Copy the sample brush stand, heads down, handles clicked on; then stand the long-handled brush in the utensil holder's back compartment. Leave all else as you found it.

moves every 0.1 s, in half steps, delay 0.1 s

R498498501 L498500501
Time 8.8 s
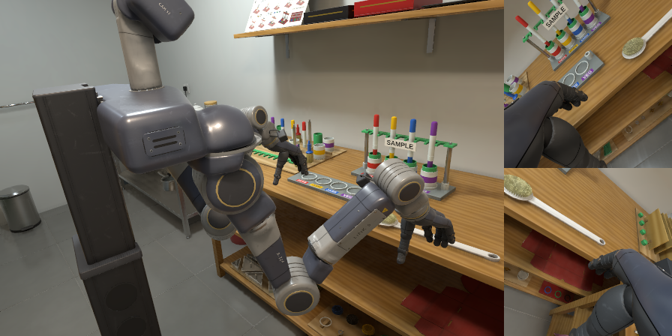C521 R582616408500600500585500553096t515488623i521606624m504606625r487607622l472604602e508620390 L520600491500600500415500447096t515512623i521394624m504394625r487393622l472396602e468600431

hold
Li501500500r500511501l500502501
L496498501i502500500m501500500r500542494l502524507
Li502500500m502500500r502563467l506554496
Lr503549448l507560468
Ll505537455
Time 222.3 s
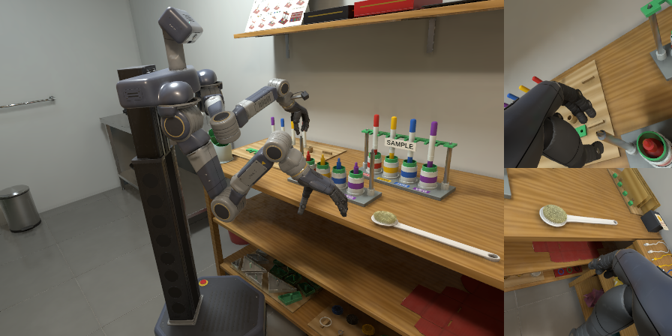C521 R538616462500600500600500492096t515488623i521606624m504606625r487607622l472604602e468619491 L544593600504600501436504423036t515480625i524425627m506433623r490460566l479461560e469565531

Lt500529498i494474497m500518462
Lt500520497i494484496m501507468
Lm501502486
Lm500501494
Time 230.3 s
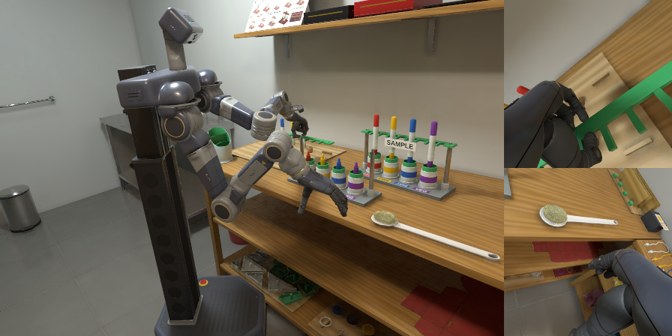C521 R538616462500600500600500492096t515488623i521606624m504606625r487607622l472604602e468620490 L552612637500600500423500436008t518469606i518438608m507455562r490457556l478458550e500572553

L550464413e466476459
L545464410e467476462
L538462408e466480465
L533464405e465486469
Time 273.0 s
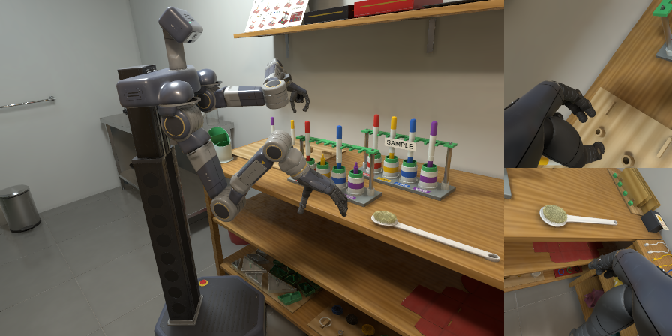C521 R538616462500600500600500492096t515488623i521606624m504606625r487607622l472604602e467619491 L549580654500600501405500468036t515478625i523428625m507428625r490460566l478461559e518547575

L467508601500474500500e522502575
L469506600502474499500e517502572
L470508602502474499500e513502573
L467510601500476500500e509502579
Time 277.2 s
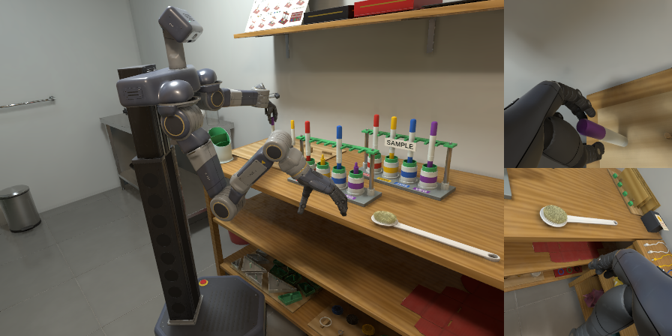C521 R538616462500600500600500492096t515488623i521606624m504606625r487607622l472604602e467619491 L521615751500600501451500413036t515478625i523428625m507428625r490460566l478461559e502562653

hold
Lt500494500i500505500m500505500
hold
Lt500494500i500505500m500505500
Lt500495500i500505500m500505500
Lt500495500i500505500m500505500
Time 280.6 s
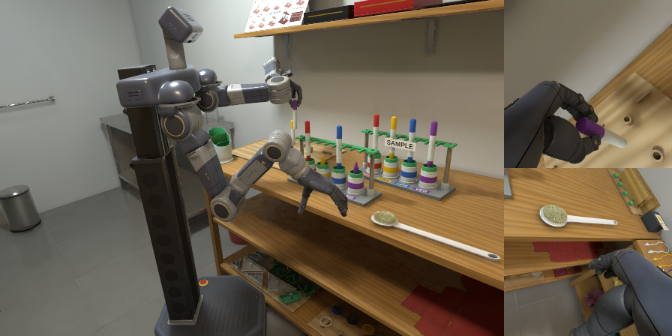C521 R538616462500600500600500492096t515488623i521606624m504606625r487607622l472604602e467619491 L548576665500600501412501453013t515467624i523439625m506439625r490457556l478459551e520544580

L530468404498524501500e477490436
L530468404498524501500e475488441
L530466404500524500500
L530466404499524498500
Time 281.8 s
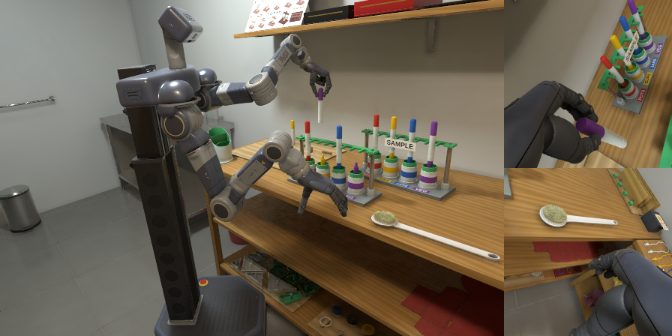C521 R538616462500600500600500492096t515488623i521606624m504606625r487607622l472604602e467619491 L569554600500600500400500506013t515467624i523439625m506439625r490457556l478459551e502537551

L530468404499524498500e481480485
L528466405500524500500
L529466407500524500500
L531468406497524499500e504496505
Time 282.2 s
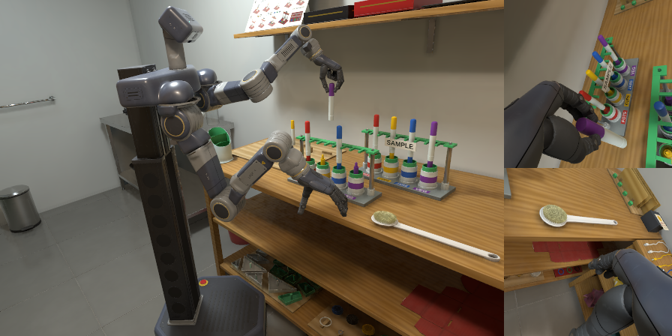C521 R538616462500600500600500492096t515488623i521606624m504606625r487607622l472604602e467619491 L575547579500600501403500524013t515467624i523439625m506439625r490457556l478459551e498533548

L531470406497522499500e512504511
L531480406500520500500
L530488404499518498500
L527508409497516499500
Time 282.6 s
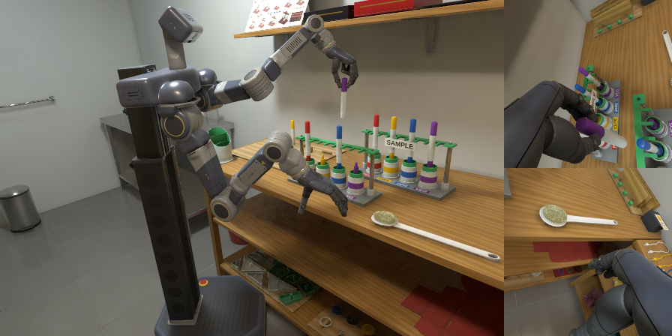C521 R538616462500600500600500492096t515488623i521606624m504606625r487607622l472604602e467619491 L583542557500600501408500540013t515467624i523439625m506439625r490457556l478459551e500533550

L523538421497514499500
L518566444497510499500
L508584472497506499500
L501584496500504500500
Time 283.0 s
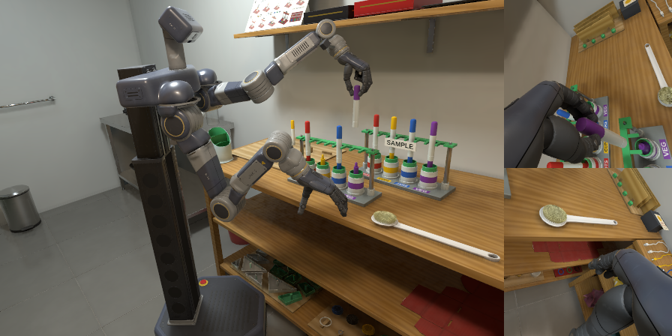C521 R538616462500600500600500492096t515488623i521606624m504606625r487607622l472604602e467619491 L587552541500600500412500548013t515467624i523439625m506439625r490457556l478459551e499540548

L497566503
L497540503
L497518505499500498500
hold
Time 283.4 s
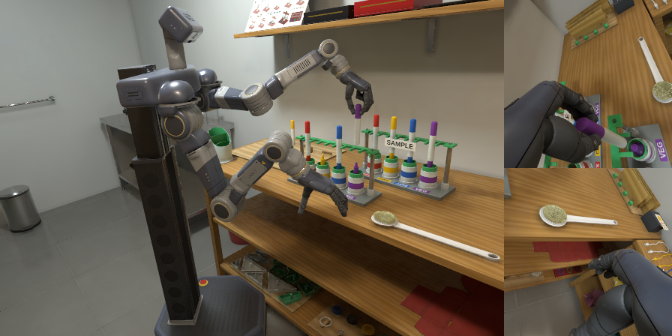C521 R538616462500600500600500492096t515488623i521606624m504606625r487607622l472604602e467619491 L587565541500600500413500549013t515467624i523439625m506439625r490457556l478459551e498547546

L497498503
hold
L495502504
L494512508496500499500
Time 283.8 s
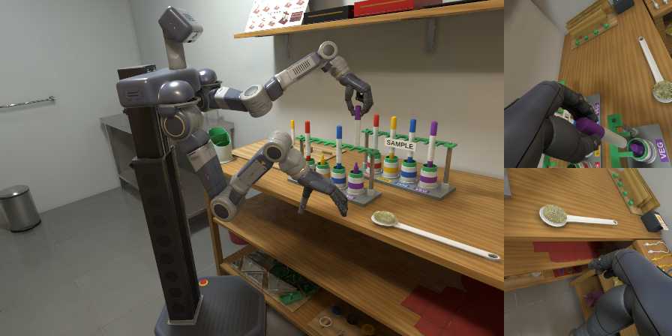C521 R538616462500600500600500492096t515488623i521606624m504606625r487607622l472604602e467619491 L587565542501600500413501549013t515467624i523439625m506439625r490457556l478459551e497548545

L493524511493500498500
L495530510
L497536505
L499538503
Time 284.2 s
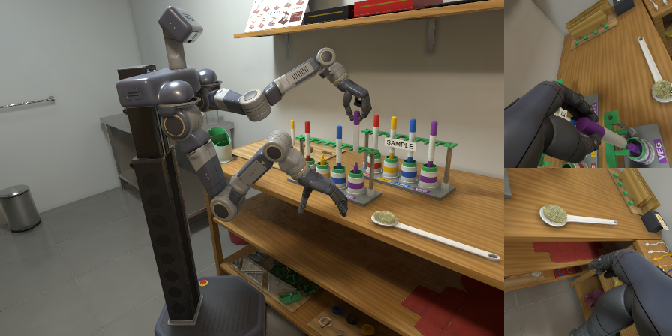C521 R538616462500600500600500492096t515488623i521606624m504606625r487607622l472604602e467619491 L587572543502600497413503549013t515467624i523439625m506439625r490457556l478459551e496552544

L496538501
L496532501
L497522503e497508499
hold
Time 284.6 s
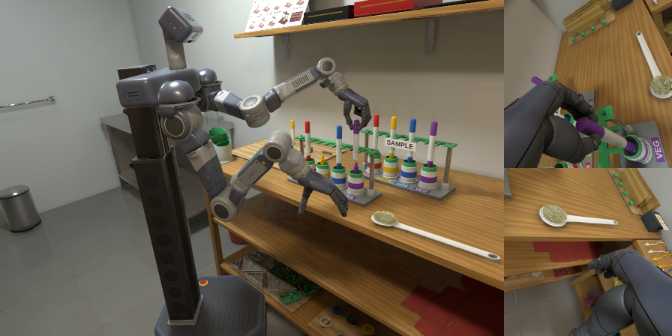C521 R538616462500600500600500492096t515488623i521606624m504606625r487607622l472604602e467619491 L587579543502600497413503549013t515467624i523439625m506439625r490457556l478459551e495556544

L499500503
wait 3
L497498503
L497498505
L497500505
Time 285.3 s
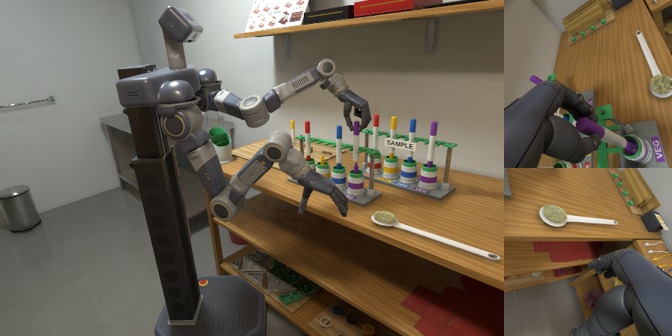C521 R538616462500600500600500492096t515488623i521606624m504606625r487607622l472604602e467619491 L587579543502600497413503549013t515467624i523439625m506439625r490457556l478459551e495556544

L497500505
hold
hold
L498502501
L500506500
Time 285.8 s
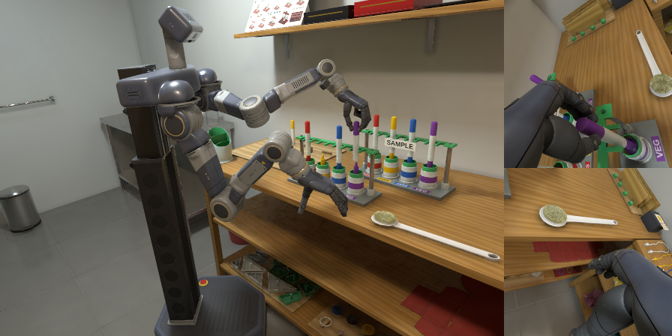C521 R538616462500600500600500492096t515488623i521606624m504606625r487607622l472604602e467619491 L587580543502600497413503549013t515467624i523439625m506439625r490457556l478459551e495556544

L500508500
L498510501
L496512501
L497512503
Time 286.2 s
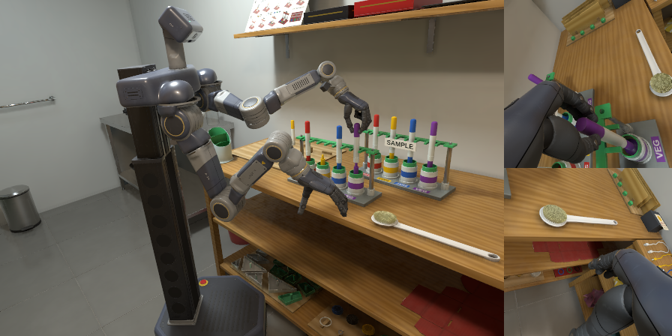C521 R538616462500600500600500492096t515488623i521606624m504606625r487607622l472604602e467619491 L587582543502600497413503549013t515467624i523439625m506439625r490457556l478459551e495558544

hold
hold
L499498503
hold
Lt502481494i498512496m500508497
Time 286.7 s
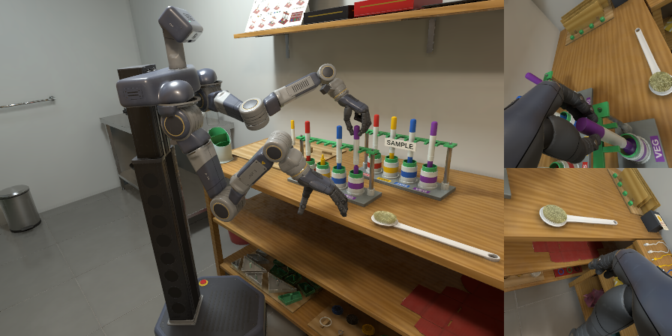C521 R538616462500600500600500492096t515488623i521606624m504606625r487607622l472604602e467619491 L587583543502600497413503549013t515467624i523439625m506439625r490457556l478459551e495559544

L497504503t502475490i498515494m499511495
L497508503t503474490m499512495
L498510501t503473489i497516494m499513494
L498510501
L497510503
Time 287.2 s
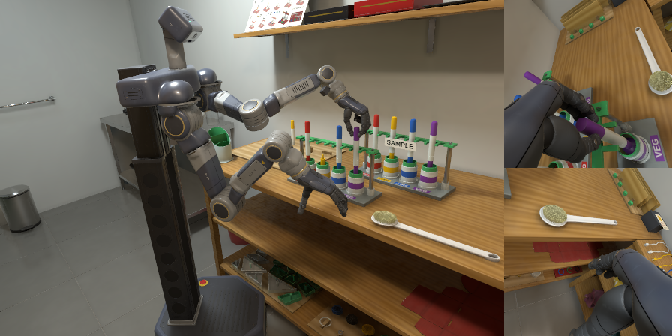C521 R538616462500600500600500492096t515488623i521606624m504606625r487607622l472604602e467619491 L587585543502600497413503549012t515467624i523439625m506440625r490457556l478459551e494560544

L497510503
L497512503
L499516503
L499520503
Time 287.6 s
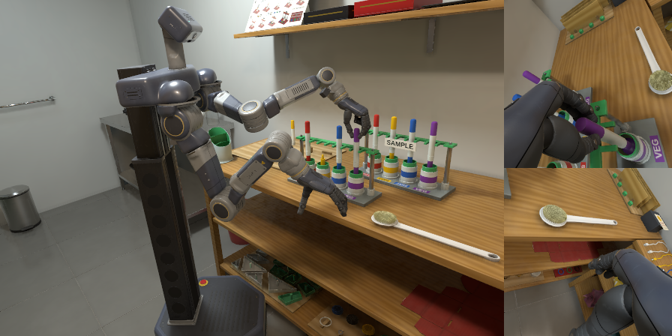C521 R538616462500600500600500492096t515488623i521606624m504606625r487607622l472604602e467619491 L587586543502600497413504549012t515466624i523439625m505440625r490457556l478459551e494561544

L499524503
L497528503
L497532503t503473489i498514495
L501500502500500500500
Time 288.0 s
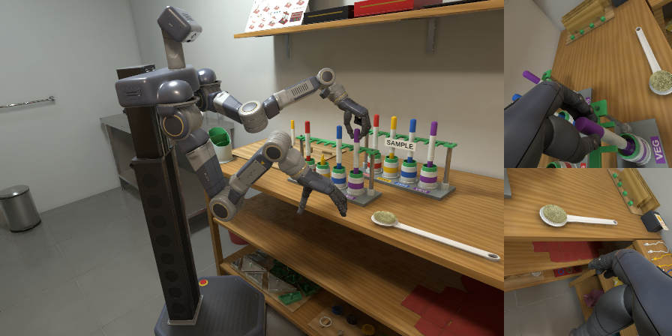C521 R537616462500600500600500492096t515488623i521606624m504606625r487607622l472604602e467619491 L587587543503600496413505549012t515466624i523439625m505440624r490457556l478459551e494561544

L501500502501500502500
L501504502
hold
hold
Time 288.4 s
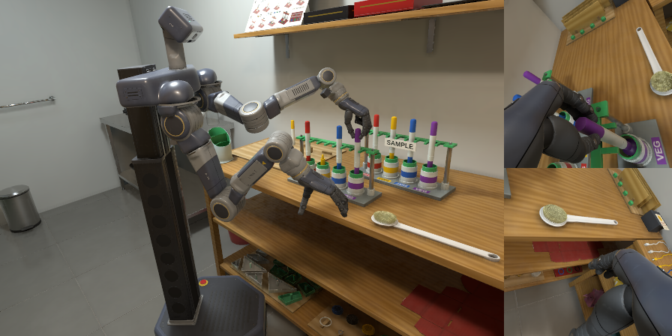C521 R538616462500600500600500492096t515488623i521606624m504606625r487607622l472604602e467619491 L588586543503600496413504549012t515466624i523439625m505440625r490457556l478459551e494561544

hold
L496496501503502501500
L496488501
L497484503
